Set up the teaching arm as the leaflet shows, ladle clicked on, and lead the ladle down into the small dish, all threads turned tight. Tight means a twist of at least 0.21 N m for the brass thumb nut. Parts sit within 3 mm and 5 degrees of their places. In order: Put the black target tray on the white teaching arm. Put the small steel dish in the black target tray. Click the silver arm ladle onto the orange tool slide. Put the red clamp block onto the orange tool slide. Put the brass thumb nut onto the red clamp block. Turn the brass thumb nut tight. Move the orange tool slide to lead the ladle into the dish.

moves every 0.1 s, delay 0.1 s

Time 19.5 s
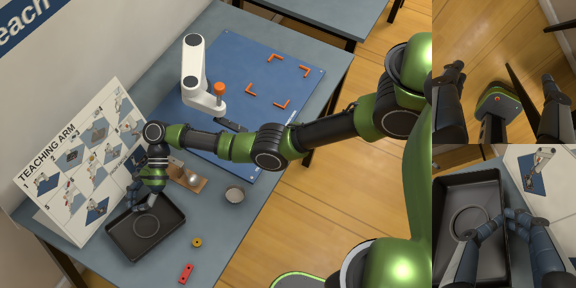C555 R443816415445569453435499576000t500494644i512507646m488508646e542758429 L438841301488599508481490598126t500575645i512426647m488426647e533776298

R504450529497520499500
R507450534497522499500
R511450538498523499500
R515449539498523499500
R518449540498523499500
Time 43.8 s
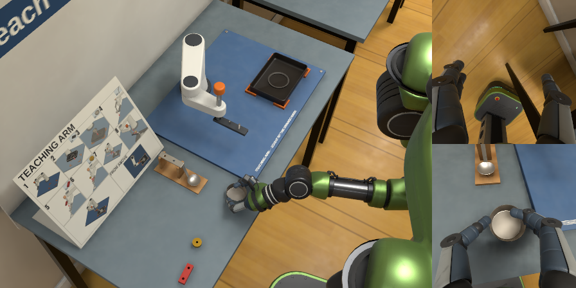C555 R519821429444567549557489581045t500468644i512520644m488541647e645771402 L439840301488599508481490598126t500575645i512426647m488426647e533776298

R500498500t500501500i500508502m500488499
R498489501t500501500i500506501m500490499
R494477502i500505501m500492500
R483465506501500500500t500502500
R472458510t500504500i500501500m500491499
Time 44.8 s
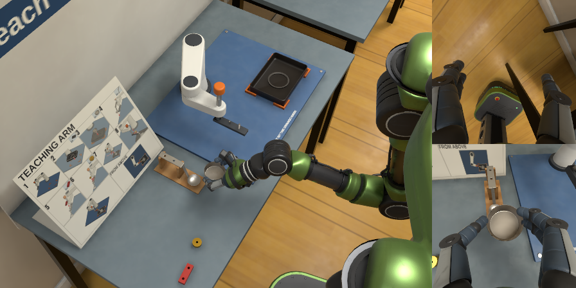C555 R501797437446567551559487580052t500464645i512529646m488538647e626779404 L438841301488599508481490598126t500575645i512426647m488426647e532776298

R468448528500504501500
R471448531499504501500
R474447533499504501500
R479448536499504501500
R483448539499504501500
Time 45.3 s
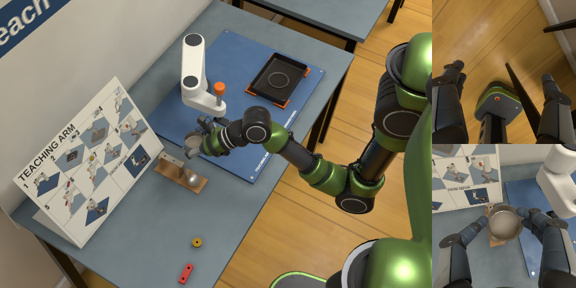C555 R487774449448567553564489576052t500464645i512529646m488538647e599782410 L439841301488599508481490598126t500575645i512426647m488426647e533776298

R488450542
R493453546
R500458551
R508464555501500500500
R516473558501499500500
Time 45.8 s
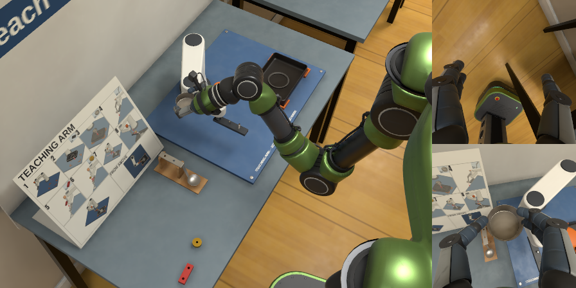C555 R483754469449567554566490574052t500464645i512529646m488538647e577778422 L439841301488599508481490598126t500575645i512426647m488426647e533776298

R522482560501498499500
R528493559501498499500
R533502557501498499500
R537511554501499499500t500505499m500492499
R540516551501499499500
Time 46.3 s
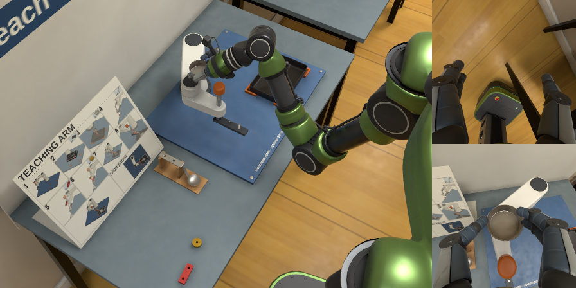C555 R493750495448567554564488576052t500464645i512529646m488538647e574774436 L439840301488599508481490598126t500575645i512426647m488426647e533776298

R542522548
R543525545t500506500m500490499
R544528541500500500500
R545530538499500500500t500507499
R546533536499501500500m500491499
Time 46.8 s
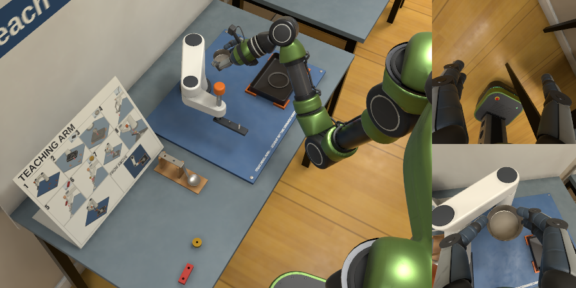C555 R511760515448567553563488577052t500464646i512529646m488538647e583775441 L439840301488599508481490598126t500575645i512426647m488426647e533776298

R546535534499502501500t500506499
R546536532500503501500t500505499m500491499
R546537530500503501500t500504500i500501501m500492499
R546538528500503501500
R546540526500503501500
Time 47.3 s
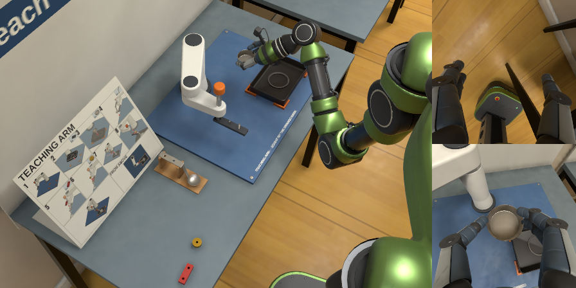C555 R530776530448567554565490575053t500464646i512530646m488538647e592776440 L439840301488599508481490598126t500575645i512426647m488426647e533776298

R546541525500504501500t500505499m500491499
R546542523500504500500
R545543522500504500500
R544544521500504499500
R539543519501504499500
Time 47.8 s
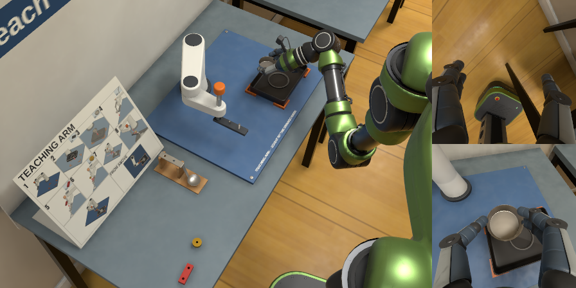C555 R550795541450566556569491572053t500464645i512530647m488538647e598777439 L439840301488599508481490598126t500575645i512426647m488426647e533776298

R533541515501503498500
R522535510
R512528505
R505516501500501499500
R502507499
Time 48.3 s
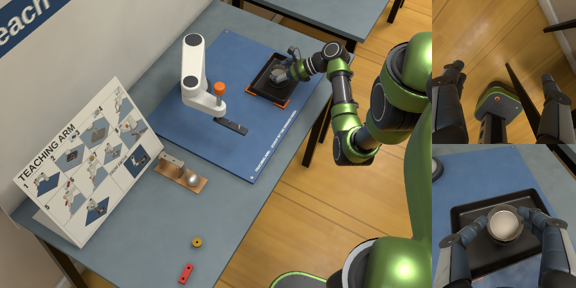C555 R561811547453566558570489570053t500464645i512530647m488538647e601776441 L439840301488599508481490598126t500575645i512426647m488426647e533776298

hold
hold
hold
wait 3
R501505500
R501512500500500501500
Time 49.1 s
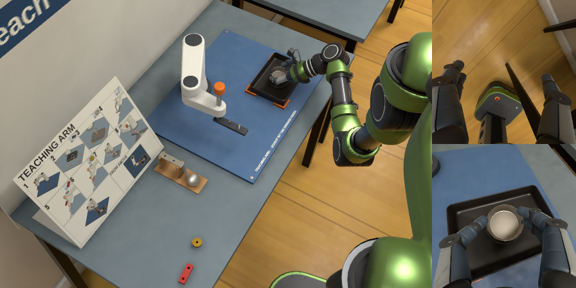C555 R561812547454567558571489570053t500464645i512530647m488538647e601777440 L439840301488599508481490598126t500575645i512426647m488426647e533776298

R500515500
R500512500
R500507499
R501503499
hold
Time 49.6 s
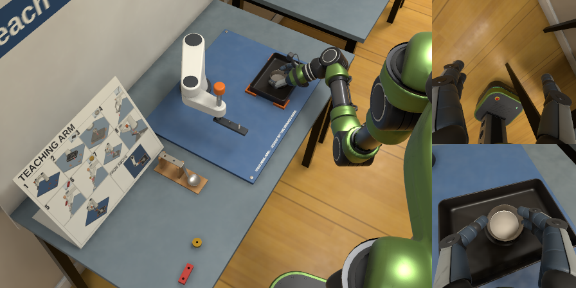C555 R561817547453566558571489570053t500464645i512530647m488538647e601777441 L439840301488599508481490598126t500575645i512426647m488426647e533776298

hold
Rt500504500m500494500
Rt500501500m500498500
Rt500499500i500501500m500501500
Rt500498500i500503500m500502500
Rt500497500i500504500m500503500
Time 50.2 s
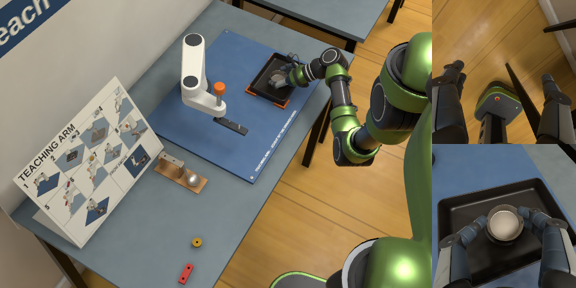C555 R561817547453567558571489570055t500463646i512531647m488539647e601777440 L439840301488599508481490598126t500575645i512426647m488426647e533776298

Rt500496500i500505500m500504500
Rt500491500i500514500m500509500
Rm500505500
Rt500495500i500509500
hold
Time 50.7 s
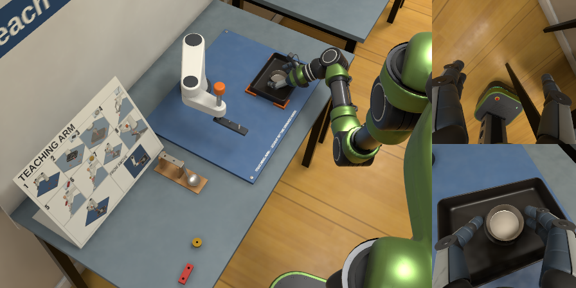C555 R561817547453567558571489570074t500454646i512544647m488546647e601777440 L439840301488599508481490598126t500575645i512426647m488426647e533776298

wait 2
R501497499 L501498499
R501493499e500493501 L501493499e499493500
R501486499e500485501 L501486499e499485500
R500478500e500477501 L500478500e499477500
R500471500e500474501 L500472500e499474500
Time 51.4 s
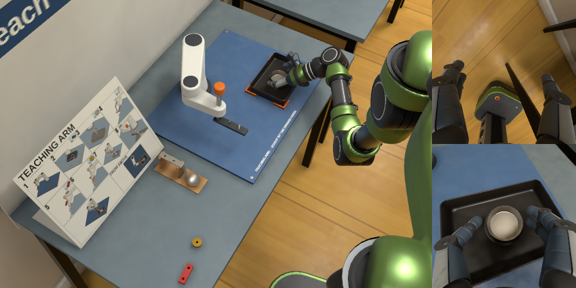C555 R561815547453567558571489570076t500453646i512546647m488546647e601775440 L439838301488599508481490598126t500575645i512426647m488426647e533774298

R500466499e500473501 L501467500e500474500
R501468499e500473501 L501468499e500474500
R501471499e500474501 L501472499e500474500
R501474499e500474501 L500474499e499474500
R501474499e500474501 L500475499e499474500
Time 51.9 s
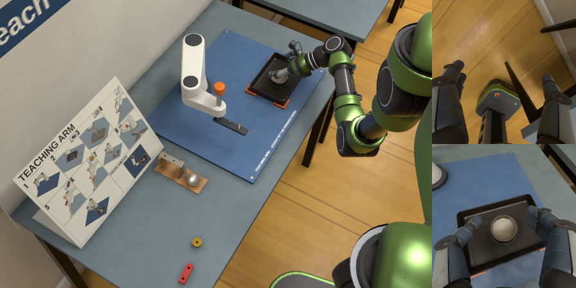C555 R561802547453567558571489570076t500453646i512546647m488546647e601763440 L439826301488599508481490598126t500575645i512426647m488426647e533763298

R501473499e500474501 L500473500e499474500
R501474499e500474501 L501474500e499474500
R501474500e500474501 L501474500e499474500
R500474500e500474501 L501475499e499474500
R500474500e500474501 L501474499e499474500
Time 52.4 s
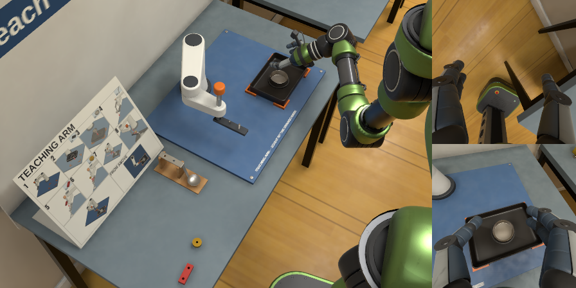C555 R561791547453567558571489570076t500453646i512546647m488546647e601752440 L439814301488599508481490598126t500575645i512426647m488426647e533752298

R500476499e500474501 L501477499e499474500
R501482499e500477500 L501483499e499476500
L501491499
hold
hold
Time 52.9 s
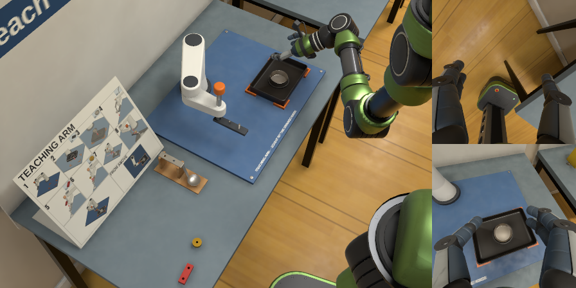C555 R561782547453566558571489570076t500453646i512546647m488546647e601742441 L439806301488599508481490598126t500575645i512426647m488426647e533741298

hold
hold
R495497488500499498500
R489496477500499496500
R481495462500499493500
R475493452500499491500
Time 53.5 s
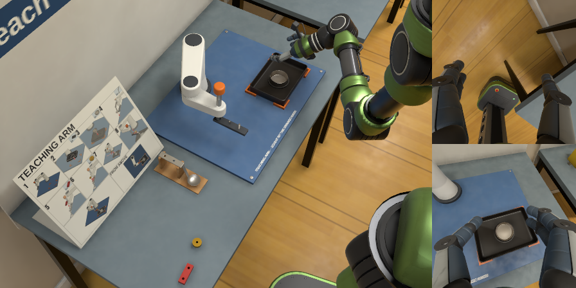C555 R559782544454568558570488570076t500453646i512546647m488546647e601743438 L439806301488599508481490598126t500575645i512426647m488426647e533741298

R471493444500499490500
R469492441499500491500
R469492440499500492500
R470492441498501494500
R470493441498501495500
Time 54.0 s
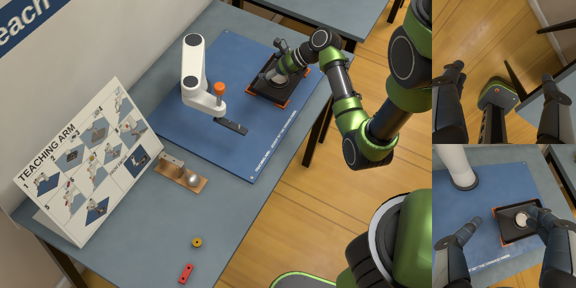C555 R547780521464574557568479570076t500453646i512546647m488546647e599747418 L439806301488599508480490598126t500575645i512426647m488426647e533741298

R470493441498501496500
R470493440499501498500
R470493440498501499500
R470494440498500501500
R470496441497498502500
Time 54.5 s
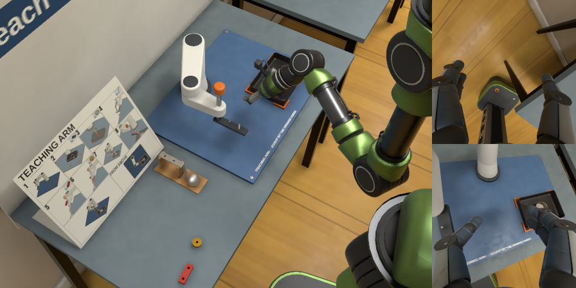C555 R534777495470577556568476569076t500453646i512546647m488546647e605747402 L439806301488599508481490598126t500575645i512426647m488426647e533741298

R469499443497497503500
R467501444497495504500
R464505446497493505500
R461509449497491505500
R458514453497489504500
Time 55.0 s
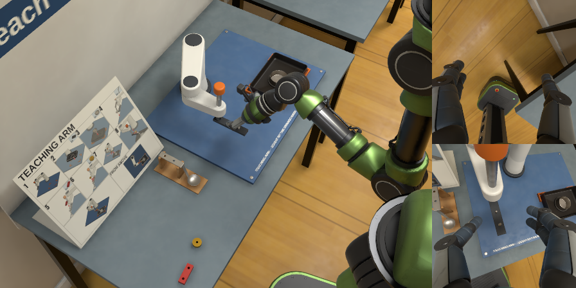C555 R520776469465578552566481573076t500453646i512546647m488546647e615746397 L439806301488599508481490598126t500575645i512426647m488426647e533741298

R454518459498487503500
R450522465499485502500
R448526472500483501500
R445528480501482500500
R444528486502481499500
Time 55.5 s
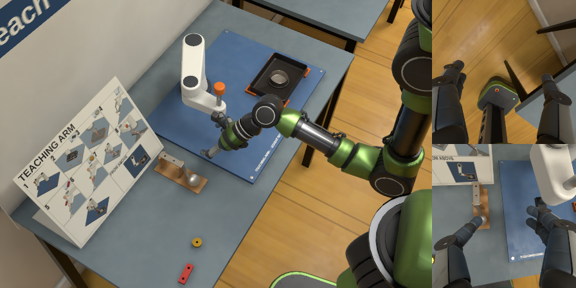C555 R499785451453577543551484584076t500453646i512546647m488546647e611747404 L439806301488599508481490598126t500575645i512426647m488426647e533741298

R445528493503482499500
R451526499503484499500
R464523503502489499500
R477519504501493499500
R490512503
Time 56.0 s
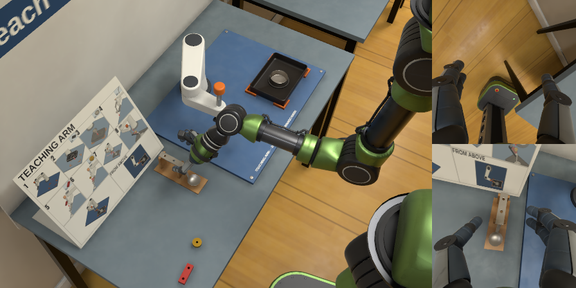C555 R477797448446577534529479593076t500453646i512546647m488546647e592747413 L439806301488599508481490598126t500575645i512426647m488426647e533741298

hold
hold
hold
hold
hold
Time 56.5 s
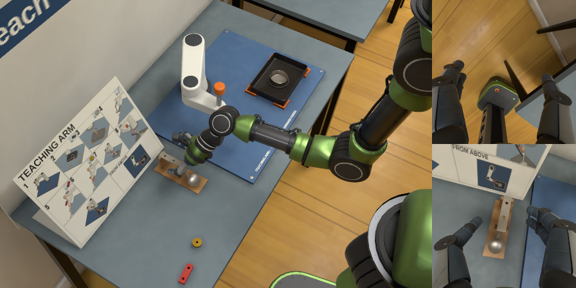C555 R474800448445577532526479594076t500453646i512546647m488546647e589746414 L439806301488599508481490598126t500575645i512426647m488426647e533741298

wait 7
R497509504501500500500t500508500i500492500m500492500
R494517506t500512500i500488500m500489500
R492522507501500501500t500512500i500488500m500489500
R494520506t500512500i500488500m500488500
R497513504t500504499i500497499m500497499
